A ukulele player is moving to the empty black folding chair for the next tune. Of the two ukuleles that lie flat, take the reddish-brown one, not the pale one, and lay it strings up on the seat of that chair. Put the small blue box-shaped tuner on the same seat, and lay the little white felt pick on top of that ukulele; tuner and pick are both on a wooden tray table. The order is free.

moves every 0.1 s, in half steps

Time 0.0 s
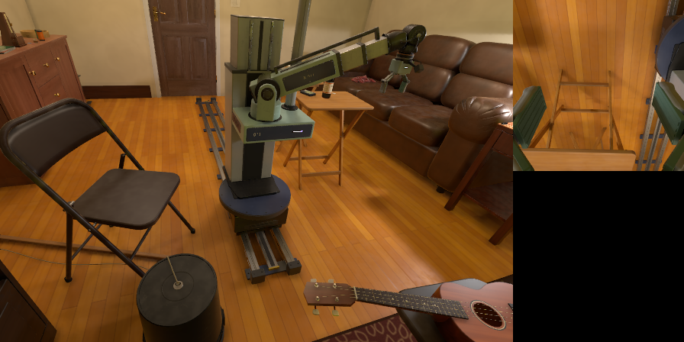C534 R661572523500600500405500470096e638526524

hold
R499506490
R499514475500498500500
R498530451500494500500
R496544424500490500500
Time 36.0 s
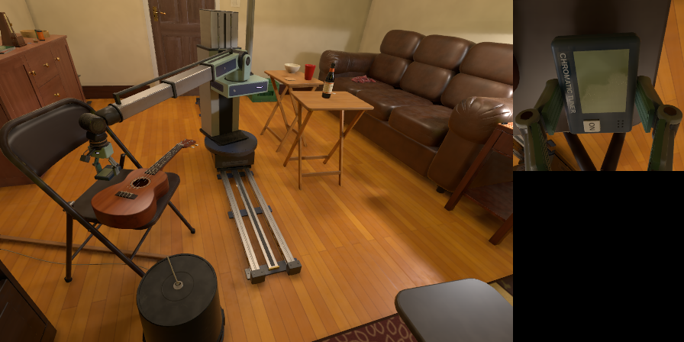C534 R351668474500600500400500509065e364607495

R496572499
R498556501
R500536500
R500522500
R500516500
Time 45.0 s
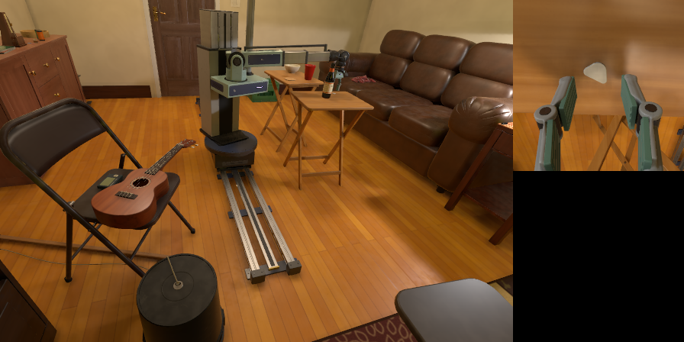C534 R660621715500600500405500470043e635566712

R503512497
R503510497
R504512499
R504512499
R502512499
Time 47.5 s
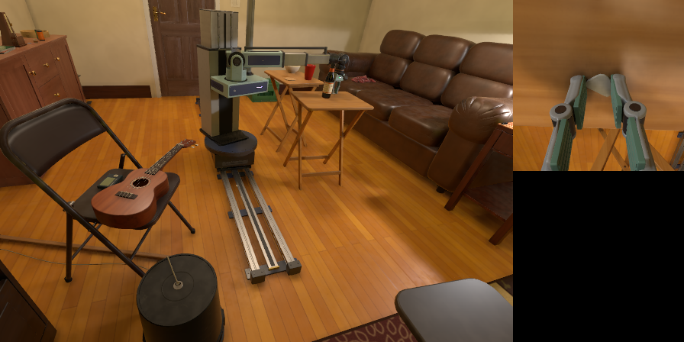C534 R661626714500600500405500469023e636570712

R500484500
R496468501
R487452504
R475448507
R461450509
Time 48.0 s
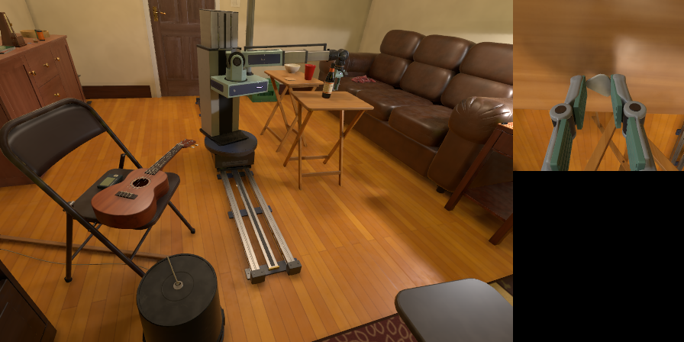C534 R658618715500600500405500469023e634565712

R457462509
R468478505
hold
R494498502
hold
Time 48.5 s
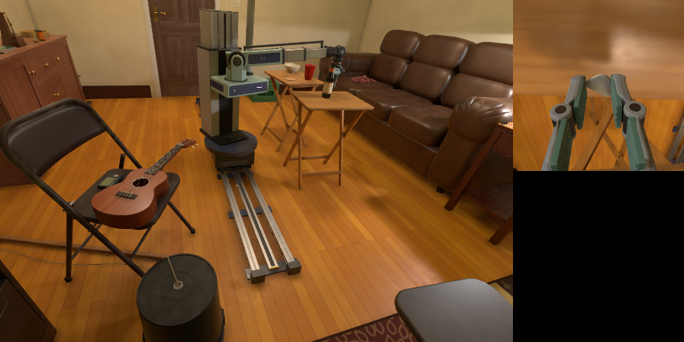C534 R653614716500600500405500470023e629560713

hold
hold
hold
hold
hold
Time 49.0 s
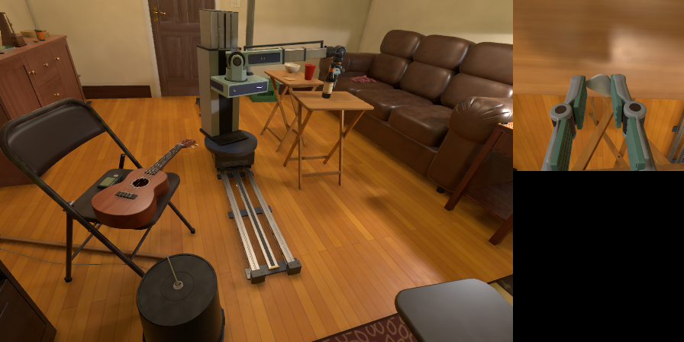C534 R653614716500600500405500469023e628560713

hold
R466490504500504500500
R426480505500508500500
R377472499500514500500
R346472481500516500500
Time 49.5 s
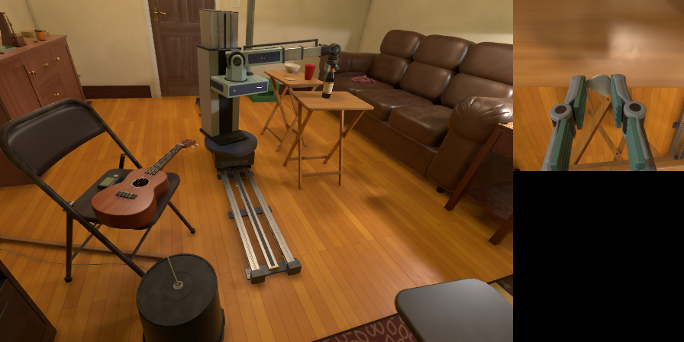C534 R641611716500600500403500474023e619558713

R331476450500520500500
R330482419500522500500
R346490387500524500500
R361494364500526500500
R381498345501526502500
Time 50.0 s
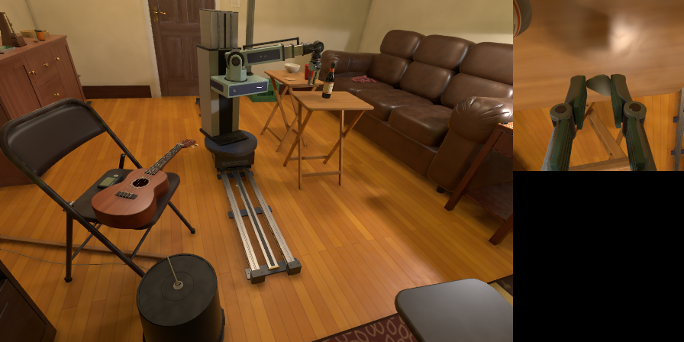C534 R608608696501600501400501490023e586556698

R393500336499528502500
R403504328499530502500
R408506325498530501500
R412508322498532501500
R411510320498532501500
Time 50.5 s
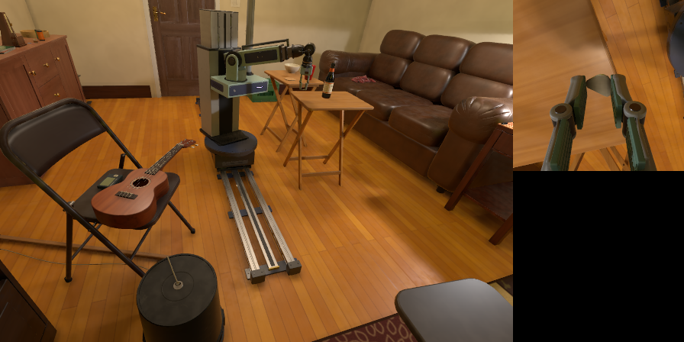C534 R591609664501600501400501509023e567558670

R411512320496534501500
R411514320496534501500
R409516320496534501500
R405518322499536502500
R400522325499536502500
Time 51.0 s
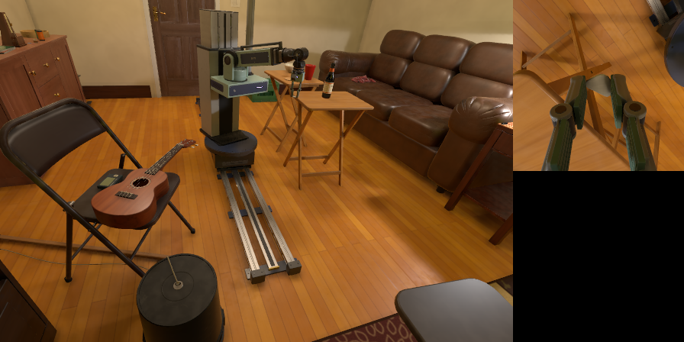C534 R570612624501600501407500536023e552560642

R397522328499536502500
R392526332498536501500
R386528334498538501500
R379530340498538501500
R374530343499538502500
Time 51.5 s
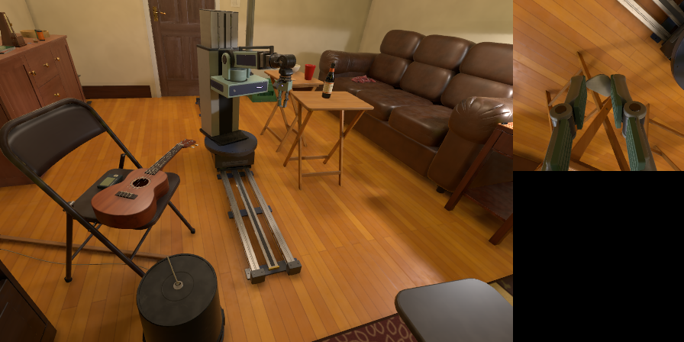C534 R548618591501600501419500559023e535564614

R369532347499538502500
R364534351499538502500
R361536354499538502500
R358536359499536502500
R357536361499536502500
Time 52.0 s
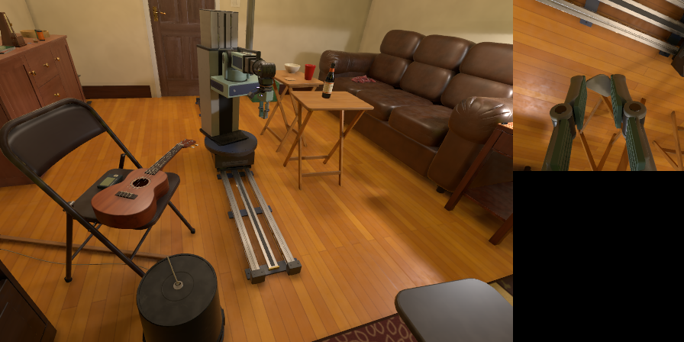C534 R520624562501600501437500578023e514569587

R355538362499536502500
R351538365499536502500
R349538365498536501500
R348538368498534501500
R347536370498534501500
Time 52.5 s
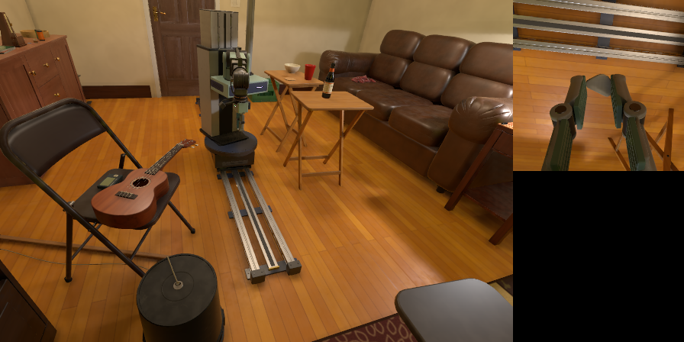C534 R490632535501600500459500591023e490575562

R347536370499532502500
R345536373501532502500
R345534373501532502500
R347534372501530502500
R347530372499528502500
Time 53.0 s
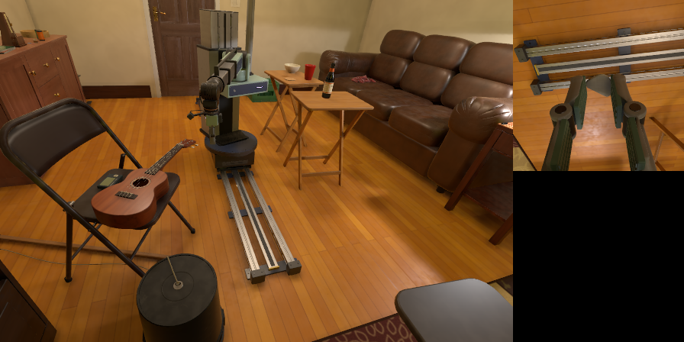C534 R459639508501600501480499598023e464581536

R349528372498528501500
R351526369498526501500
R354526368500524500500
R356528366501522502500
R358532367501522502500
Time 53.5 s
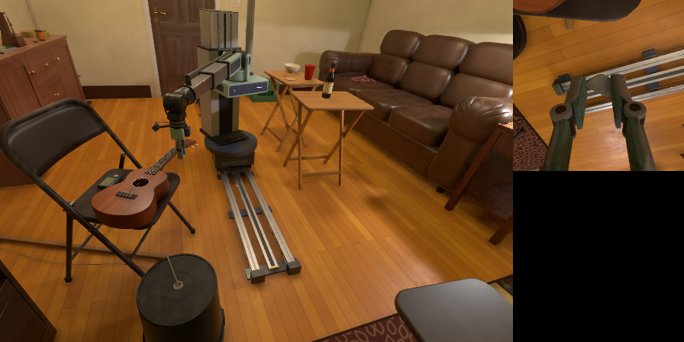C534 R432644484501600501497499600023e436586508

R371542374498518501500
R387550387498512501500
R419558418
R452556450
R479542477
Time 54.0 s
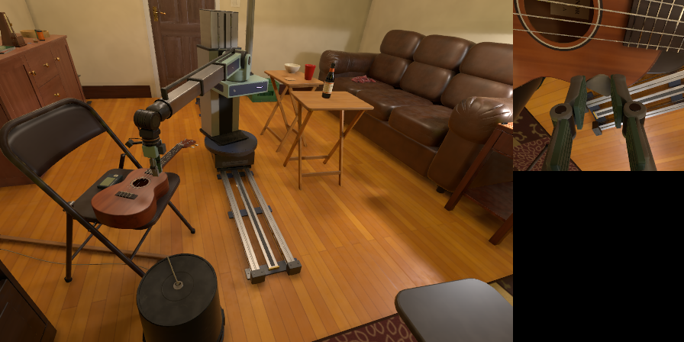C534 R410655462501600500505500600023e417595486

R491522492
R498506499500502500500
hold
R500500500
R500500500500500500500
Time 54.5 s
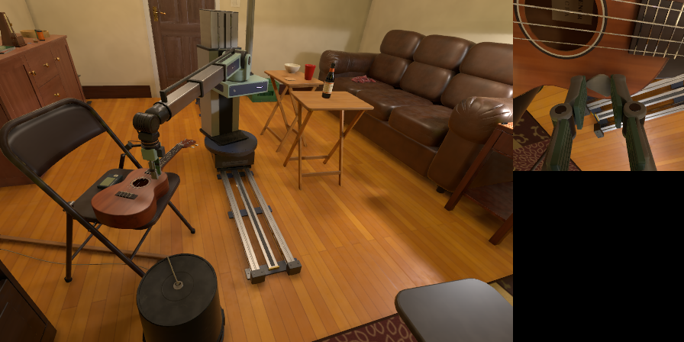C534 R410657461500600500506500600023e416598485

R500502500
R500506500
R498510501
R498512501
R498514501
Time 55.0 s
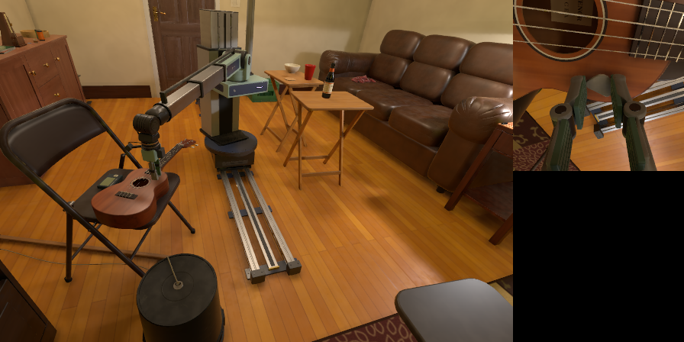C534 R409658462500600500506500600023e416599485

R498514501
R500514500
R500514500
R500512500
R500512500
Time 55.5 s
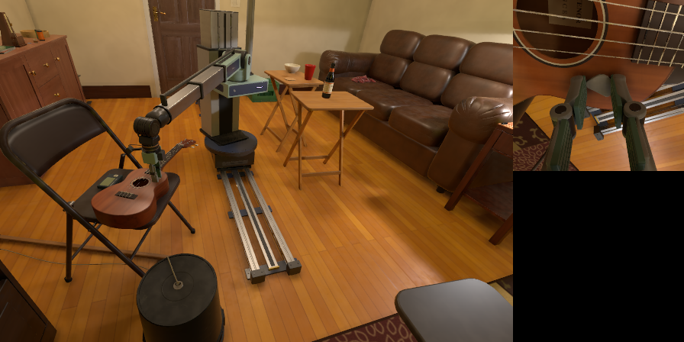C534 R409661462500600500506500600023e416601485

R500510500
R500510500
R500500500
hold
hold
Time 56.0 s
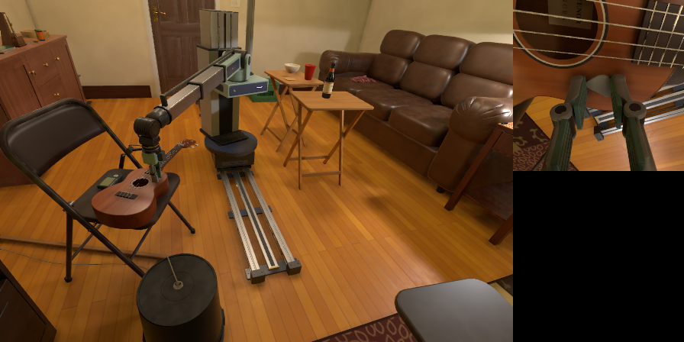C534 R409661462500600500506500600023e416602485

hold
hold
hold
R500502500500500500513
hold
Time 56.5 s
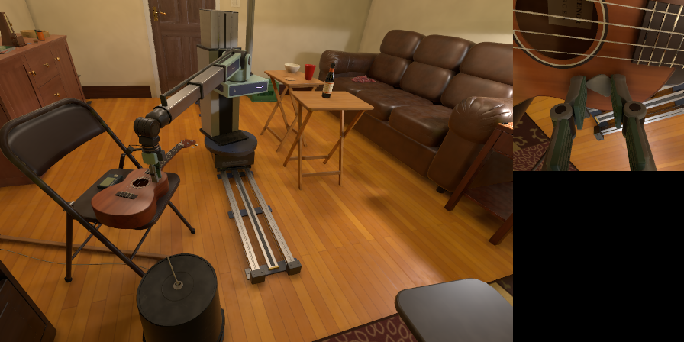C534 R409661462500600500506500600026e416602485

hold
R500500500
hold
R500488500
R500470500
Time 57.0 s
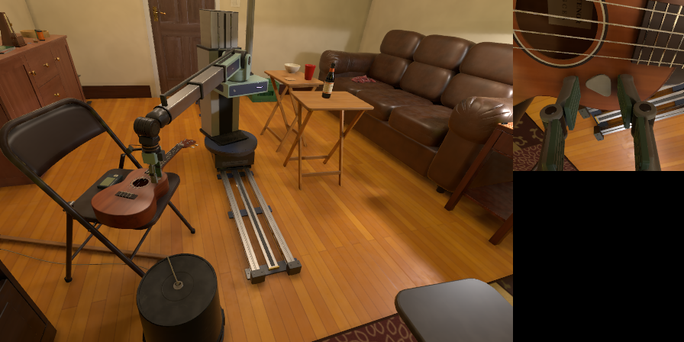C534 R409661462500600500506500600036e416602485

R503444503
R508422506500500500518
R523406514
R540398523500500500537
R560400534
